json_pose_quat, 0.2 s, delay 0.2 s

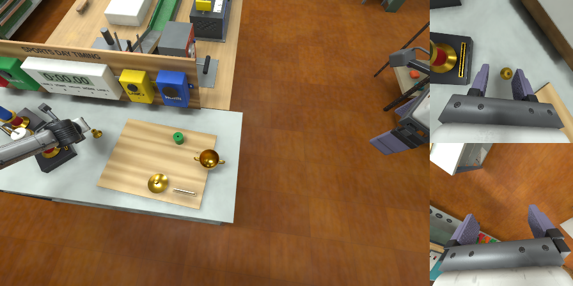R 441 -329 1295, 6 6 -100, 75 -66 1, 94. L 533 582 964, 49 44 -75, 66 -75 -1, 46. Base. Camera 220 6 1626, 42 4 -91, 10 -99 0
{"right": {"position": [0.441, -0.329, 1.295], "rotation": [0.014, -0.910, -0.411, -0.041], "gripper": 0.094}, "left": {"position": [0.533, 0.582, 0.964], "rotation": [0.128, -0.875, -0.331, -0.330], "gripper": 0.046}, "base": [0.000, 0.000, 0.000]}

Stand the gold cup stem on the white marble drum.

{"left": {"position": [0.554, 0.565, 0.941], "rotation": [0.111, -0.890, -0.315, -0.310]}}
